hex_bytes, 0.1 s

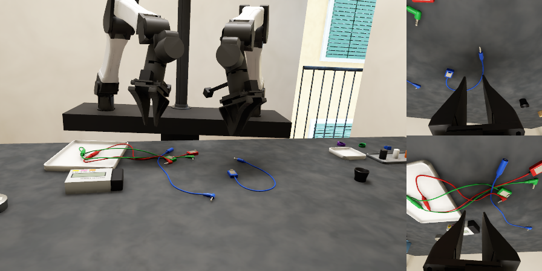R -132 195 785, -12 90 -42, 97 1 -26, 27. L 95 202 765, 22 93 -31, 76 3 65, 26. Camera 1109, 1 28 96, 100 -5 0

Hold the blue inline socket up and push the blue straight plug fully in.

8038047FE800800800A597EF81786A7E47F27BDA7F
